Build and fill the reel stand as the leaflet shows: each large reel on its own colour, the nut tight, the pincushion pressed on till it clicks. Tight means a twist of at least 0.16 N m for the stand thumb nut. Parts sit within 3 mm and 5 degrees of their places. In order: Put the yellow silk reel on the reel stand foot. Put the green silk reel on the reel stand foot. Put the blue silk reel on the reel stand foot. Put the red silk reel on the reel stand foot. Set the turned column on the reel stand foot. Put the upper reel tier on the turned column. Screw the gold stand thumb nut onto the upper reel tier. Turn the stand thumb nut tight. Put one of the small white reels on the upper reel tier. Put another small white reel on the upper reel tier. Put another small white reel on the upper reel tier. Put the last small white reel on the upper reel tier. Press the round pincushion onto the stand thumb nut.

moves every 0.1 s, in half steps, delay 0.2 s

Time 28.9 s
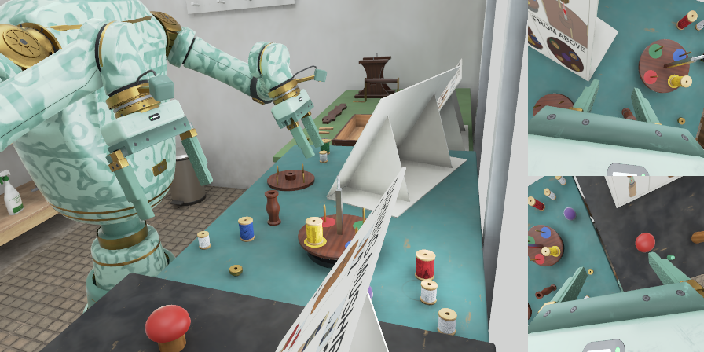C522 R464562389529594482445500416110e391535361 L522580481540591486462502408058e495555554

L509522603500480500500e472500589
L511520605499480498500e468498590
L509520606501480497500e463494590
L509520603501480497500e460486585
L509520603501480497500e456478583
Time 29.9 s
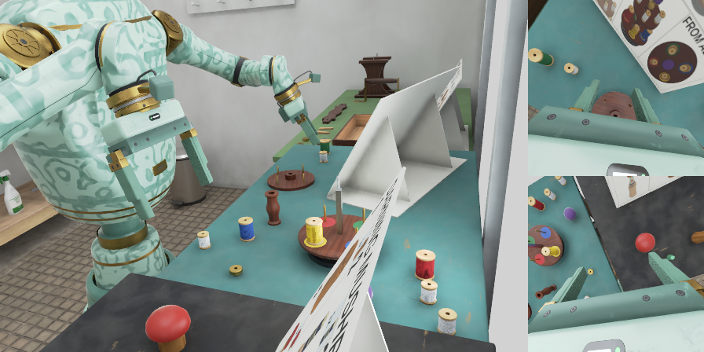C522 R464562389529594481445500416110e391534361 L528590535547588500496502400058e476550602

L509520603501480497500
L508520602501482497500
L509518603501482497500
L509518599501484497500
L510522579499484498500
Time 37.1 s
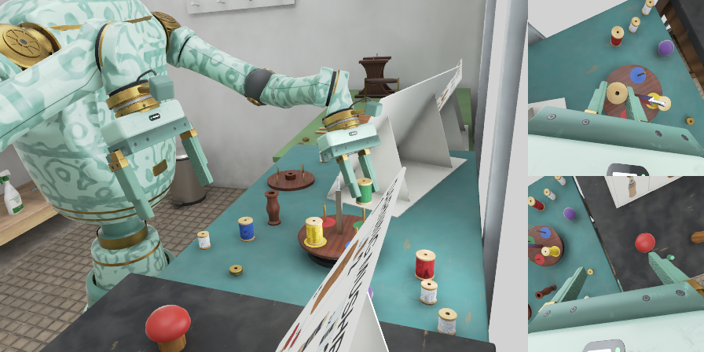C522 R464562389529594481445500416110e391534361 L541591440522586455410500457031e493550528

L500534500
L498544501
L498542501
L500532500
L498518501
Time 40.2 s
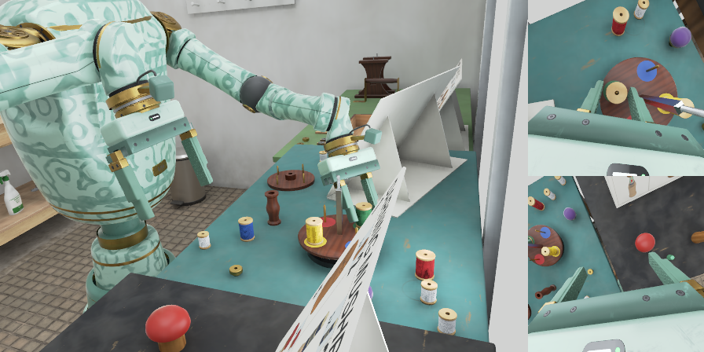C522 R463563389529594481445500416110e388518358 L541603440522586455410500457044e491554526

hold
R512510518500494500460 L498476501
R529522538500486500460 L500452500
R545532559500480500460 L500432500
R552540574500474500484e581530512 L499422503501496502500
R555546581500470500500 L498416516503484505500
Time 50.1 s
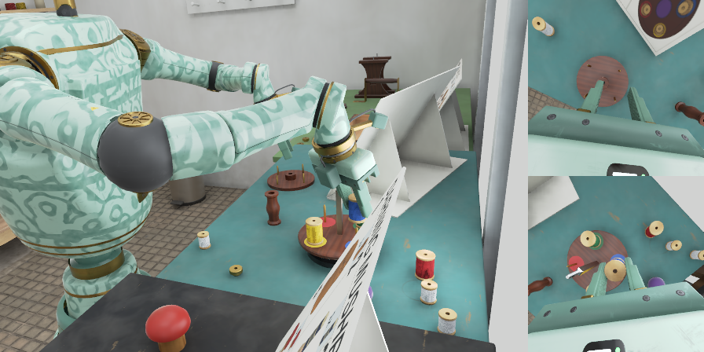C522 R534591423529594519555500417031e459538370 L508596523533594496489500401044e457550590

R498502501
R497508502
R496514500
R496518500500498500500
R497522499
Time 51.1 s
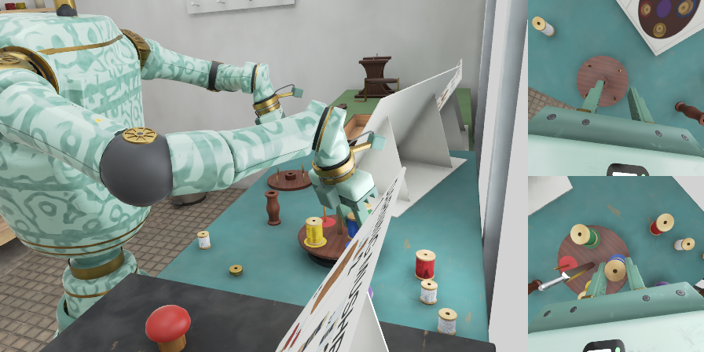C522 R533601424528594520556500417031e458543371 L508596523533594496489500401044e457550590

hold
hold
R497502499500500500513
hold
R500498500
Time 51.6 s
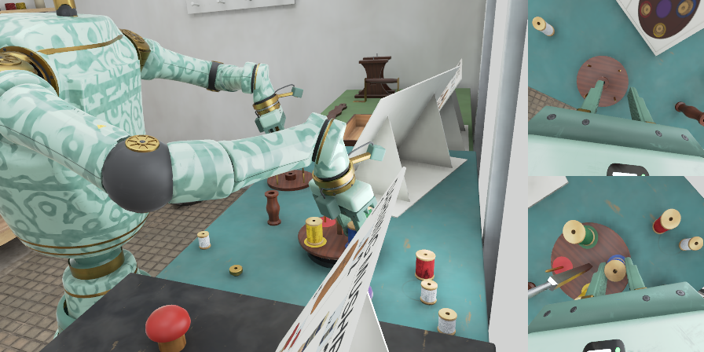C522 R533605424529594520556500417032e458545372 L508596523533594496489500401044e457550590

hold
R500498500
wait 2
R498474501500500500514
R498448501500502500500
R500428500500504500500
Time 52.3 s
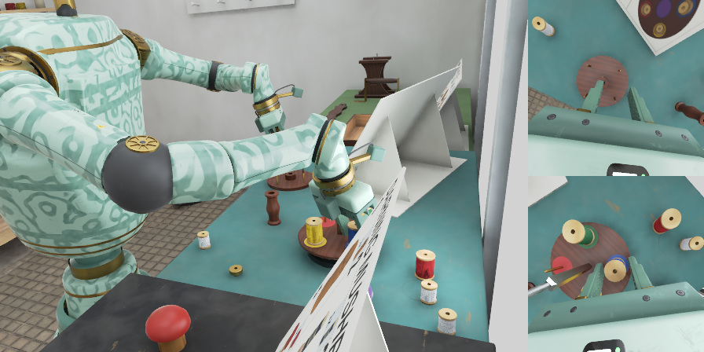C522 R533605424529594520556500417044e458545372 L508596523533594496489500401044e457550590

R502422496500510500500e506454491
R513440491502526496500
R529468482502542492500
R548508467502546492500
R564538456502542492500
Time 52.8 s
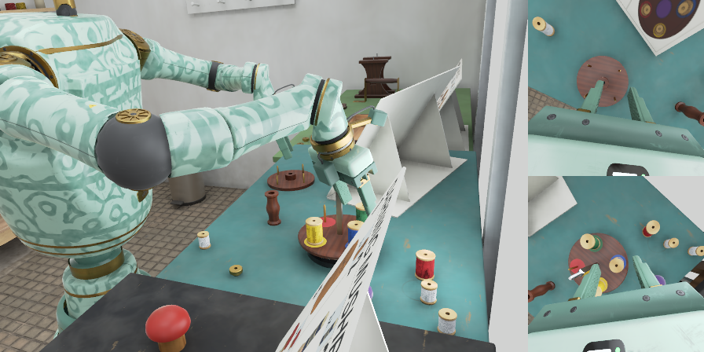C522 R534588423532593517547500412058e459536370 L508595523533594496489500401044e457550590

R571556455503538493500
R567558457503536493500
R547546470502530492500
R527534483500526493500
R512516492500516496500
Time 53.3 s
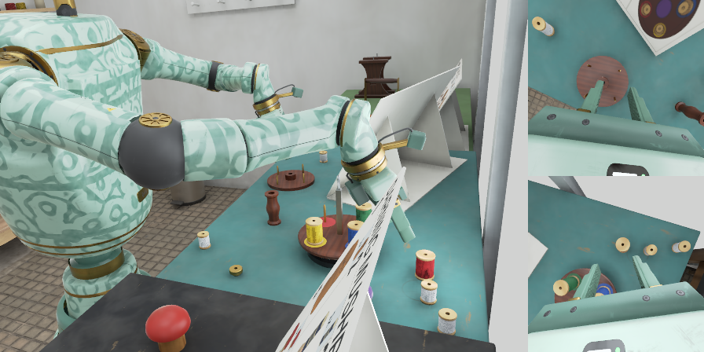C522 R549596413541591505513500401058e463541378 L508596523533594496489500401044e457550590

hold
R498502501499500498500
hold
hold
R509516499
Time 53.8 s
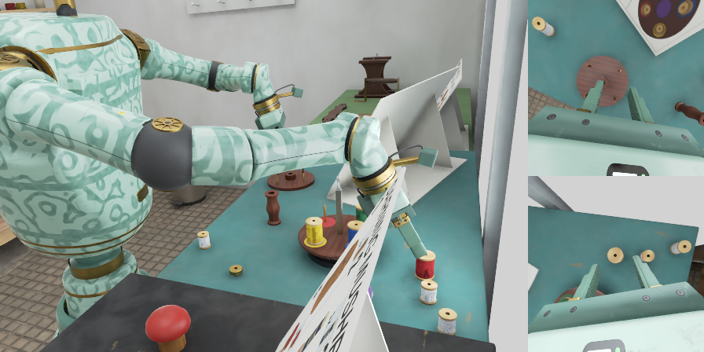C522 R555602410545589499498500400058e464543381 L508595523533594496489500401044e457550590

R518536498
R520540501
R517534501
R514532500
R514530500
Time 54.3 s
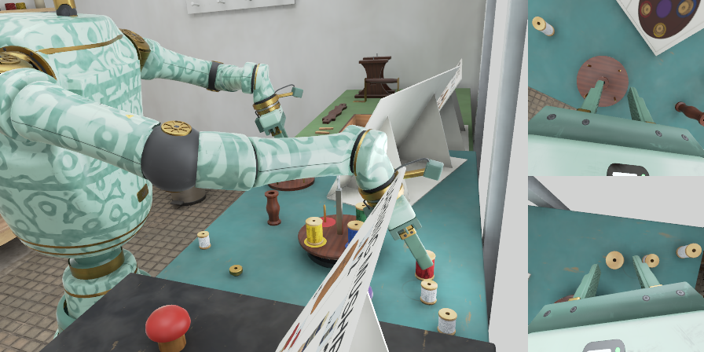C522 R558608410545589499498500400058e465545387 L508596523533594496489500401044e457550590

R510516501
R503506501
hold
hold
hold
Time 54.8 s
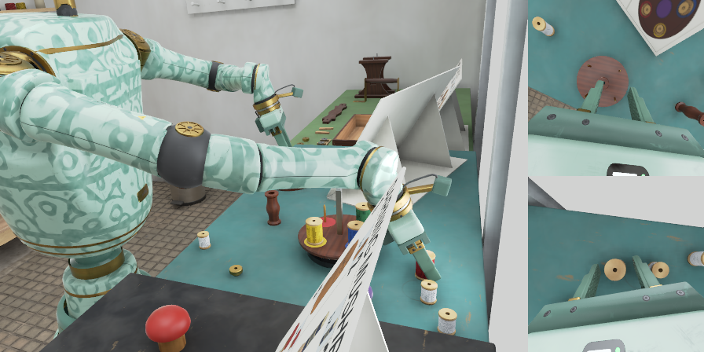C522 R561614410545589499498500400058e467548395 L508596524533594496489500401044e457550590

hold
R500498500
R500496500
hold
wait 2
R500500500500500500470
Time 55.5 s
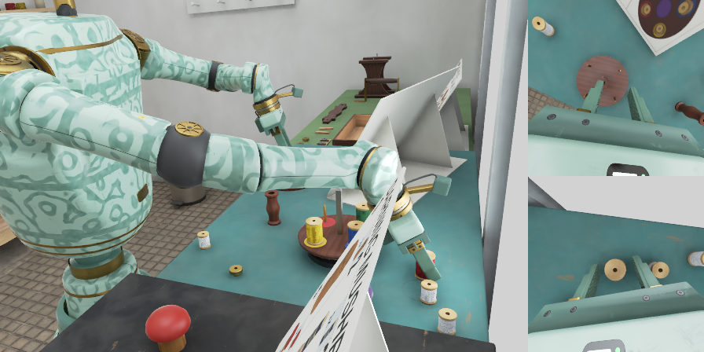C522 R561614410546589499498500400058e467548395 L508596523533594496489500401044e457550590

hold
hold
hold
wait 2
R498472501
R495448508500498500500
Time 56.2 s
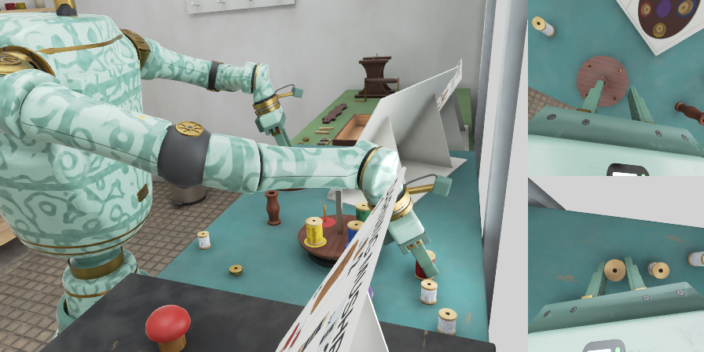C522 R561614410546589499498500400031e467548395 L508596523533594496489500401044e457550590

R486436533
R475436561500496500500e501470476
R469434577500496500500e505466485
R467436581501496502500
R467438581501496502500
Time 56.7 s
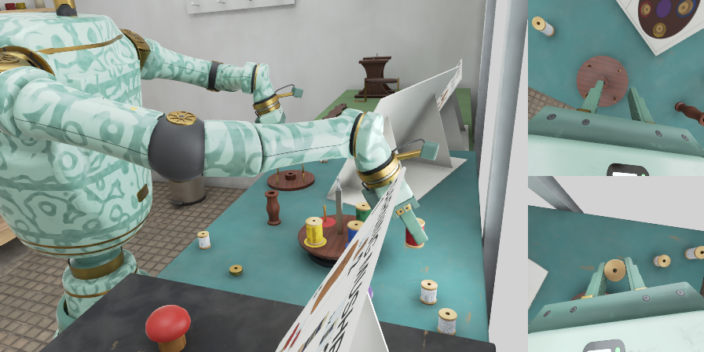C522 R557600419546589500500500400031e467543389 L508596523533594496489500401044e457550590

R465440579501496502500
R461442580500494500500
R452446581
R436464570501494502500
R421486555499494503500
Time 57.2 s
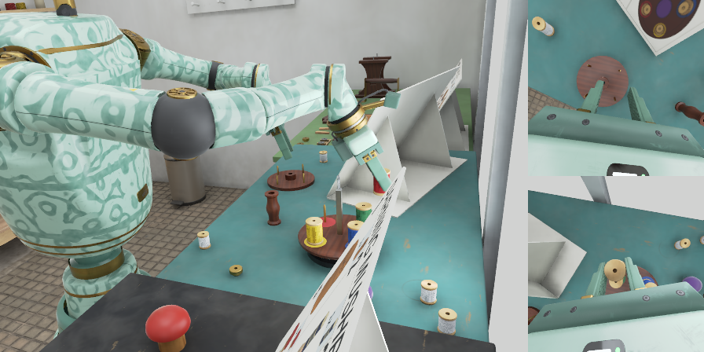C522 R549585439546589502504500400031e469535390 L508596523533594496489500401044e457550590

R415514526501494502500
R417536504500496500500
R430544495501496502500
R452538495499496503500
R475522497
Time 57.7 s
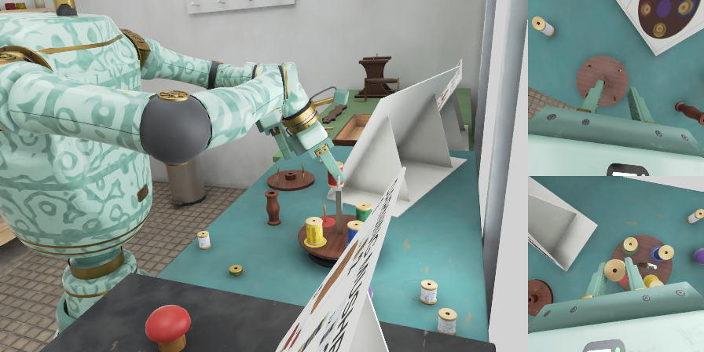C522 R529585450547588504508500400031e467535385 L508596523533594496489500401044e457550590

hold
R498500501
hold
R498500501
R499508498
R501516497
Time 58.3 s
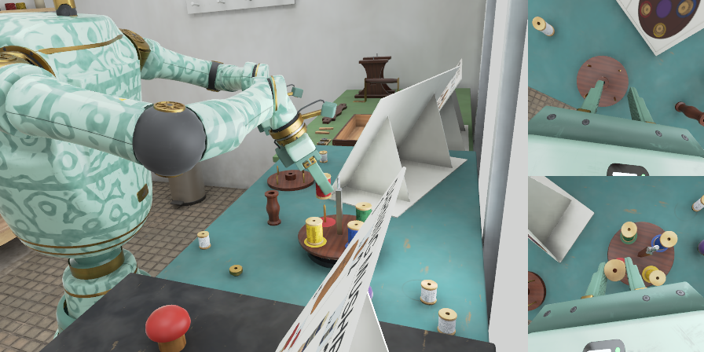C522 R523590449545589504510500400031e465538382 L508596523533594496489500401044e457550590

R501518497
R499520498
R499534498
R500546500
R498544501
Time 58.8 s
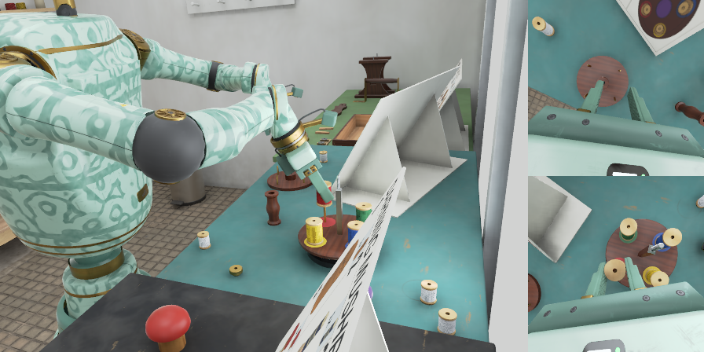C522 R523595449545589505510500400031e465540382 L508595523533594496489500401044e457550590

R498534501
R497520499
hold
hold
R500498500
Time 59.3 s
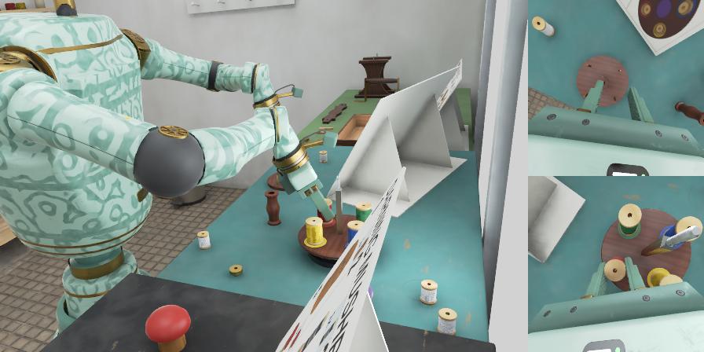C522 R523604449545589505510500400031e464546383 L508596523533594496489500401044e457550590

R500498500500500500513
hold
hold
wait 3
R500474500500500500514
R500446500e507464493
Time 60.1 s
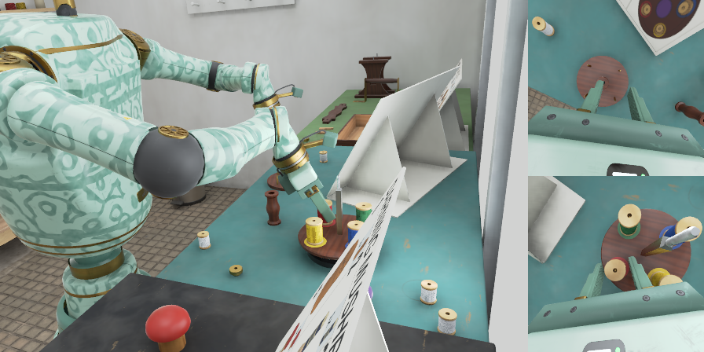C522 R523604449545589505510500400044e464546383 L508596523533594496489500401044e457550590

R498424501500496500500
R492418505499492503500
R460442526499486506500
R427474545498482508500
R411498555498484508500
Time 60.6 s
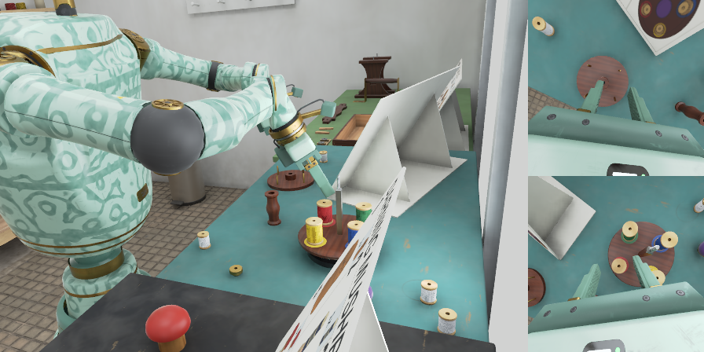C522 R521588450544589506514500401058e465537381 L508596523533594496489500401044e457549590

R408512557497486507500
R408520560499486506500
R413522556499486506500
R437524543500488507500
R462526529500488507500
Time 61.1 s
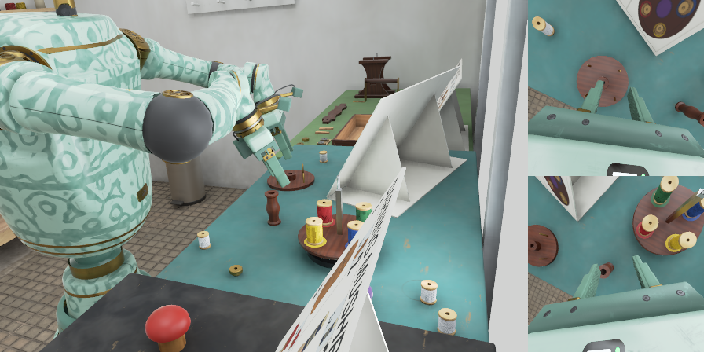C522 R498589465538592511528500404058e468535386 L508596523533594496489500401044e457549589

R483518514
R495506503498498501500
hold
hold
R506516501
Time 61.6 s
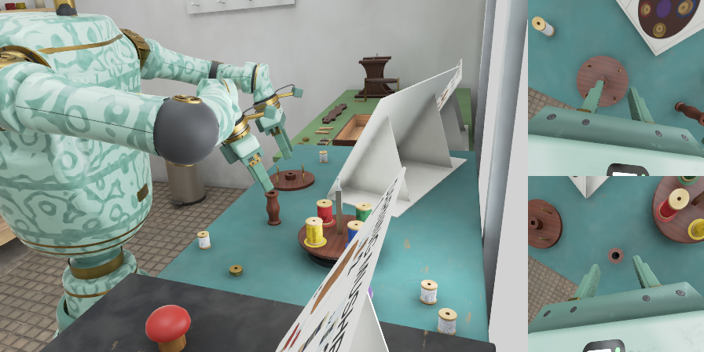C522 R491594470534593512534500406058e469538391 L508595523533594496489500401044e457549589

R512534504
R512538504
R510534505
R510532505
R511532502
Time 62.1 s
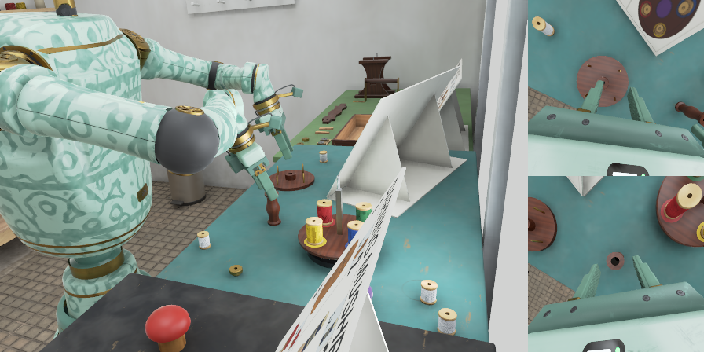C522 R493600471534593512535500406058e468542392 L508596523533594496489500401044e457549589

R511530502
R508528505
R504516502
hold
hold
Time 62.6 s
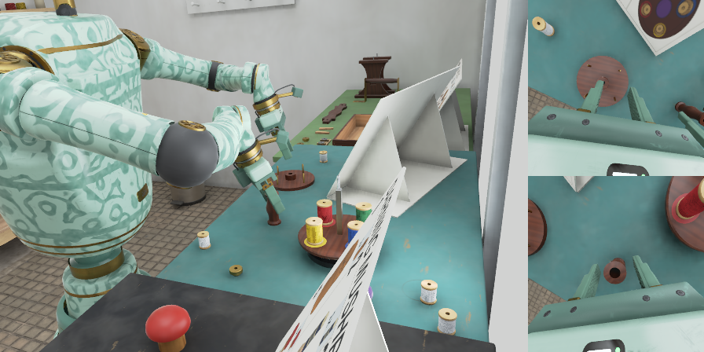C522 R496608472534593512535500406058e467547394 L508596523533594496489500401044e457549589

R500498500
R500498500500500500470
hold
hold
R500500500
R500500500500500500497
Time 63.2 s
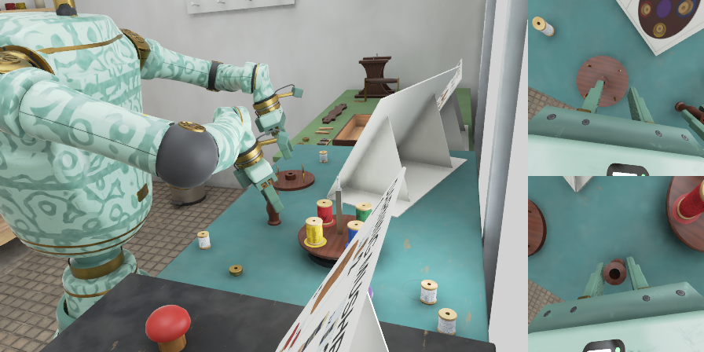C522 R496609472534593512535500406038e467548394 L508596523533594496489500401044e457549590

hold
R498500501500500500496
R498500501500500500509
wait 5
R499476498
R501450497
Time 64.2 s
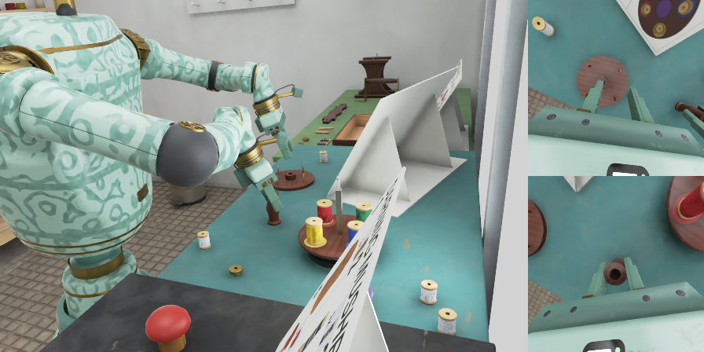C522 R496609472534593512535500406029e467548394 L508596523533594496489500401044e457549589

R507428493500504500500
R515418483500508500500
R529418467500508500500
R542426451500508500500
R551432443500508500500
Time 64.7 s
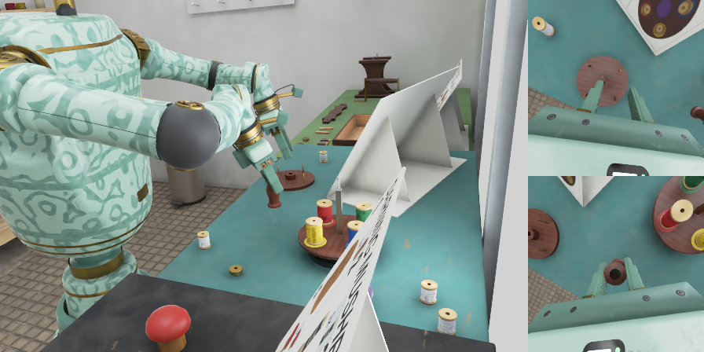C522 R498595470535593512532500405029e469539392 L508596524533594496489500401044e457549590

R555436441500506500500
R555440441500506500500
R556442440500508500500
R555442438500508500500
R554442439498506501500
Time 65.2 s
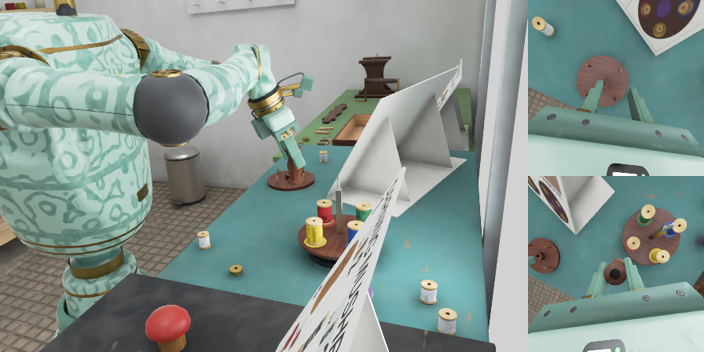C522 R511577455535593510526500403029e467527382 L508596523533594496489500401044e457549590

R555444441497506499500
R551452443499508498500
R536484460
R519516478500506500500
R506518491
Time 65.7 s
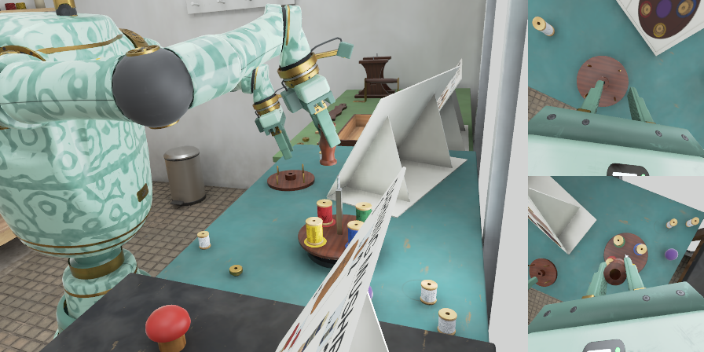C522 R526562439535593507519500402029e465520377 L508596524533594496489500401044e457549590

hold
hold
hold
R500500500
R500504500
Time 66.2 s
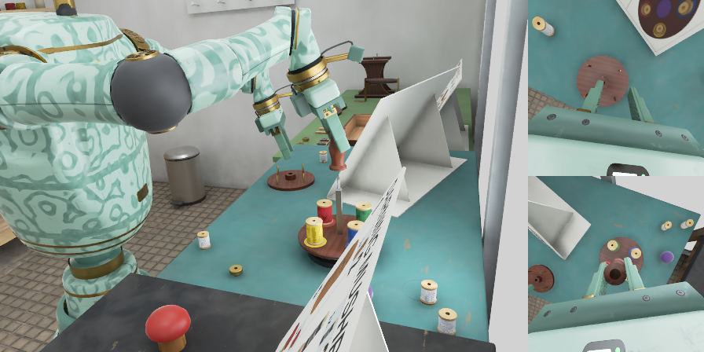C522 R528564436535593506517500401029e464522376 L508595523533594496489500401044e457549589

R499512498
R499516498
R499518498
R500522500
R500530500
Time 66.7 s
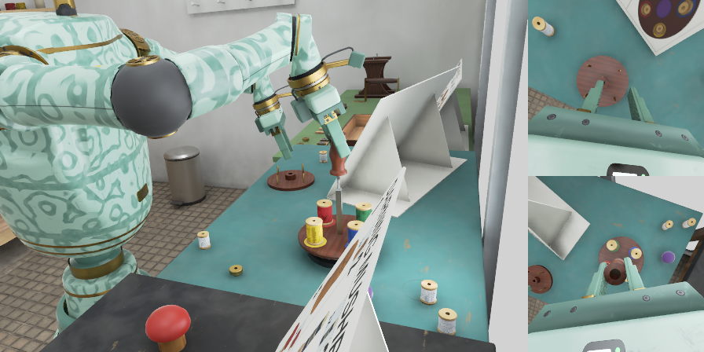C522 R529567436535593506517500401029e464523376 L508596523533594496489500401044e457549589

R498532501
R497528499
R499530498
R500538500
R500548500
